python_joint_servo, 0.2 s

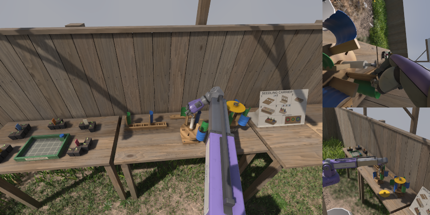R joints 24 92 227 48 -102 -149, 735 -142 230, 51 26 -82, -48 88 -2, 3, tips 15 39 121, 23 58 122, 6 56 123, -8 28 64, -17 31 57. Torso joints 704. Base. Camera 41 157 875, 77 -12 -63, -15 -99 0
arm.servo_j([0.416, 1.602, 0.227, 0.833, -1.783, -2.592])
arm.gripper.move(0.003)
arm.move_thumb(0.015, 0.039, 0.121)
arm.move_index(0.023, 0.058, 0.122)
arm.move_middle(0.006, 0.056, 0.123)
arm.move_ring(-0.008, 0.028, 0.064)
arm.move_little(-0.017, 0.031, 0.057)
torso.move(0.704)
base.move(0.000, 0.000, 0.000)

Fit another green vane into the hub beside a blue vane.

arm.servo_j([0.417, 1.597, 0.227, 0.832, -1.780, -2.597])
arm.gripper.move(0.000)
arm.move_thumb(0.015, 0.051, 0.116)
arm.move_index(0.022, 0.054, 0.121)
arm.move_middle(0.005, 0.047, 0.118)
arm.move_ring(-0.008, 0.028, 0.063)
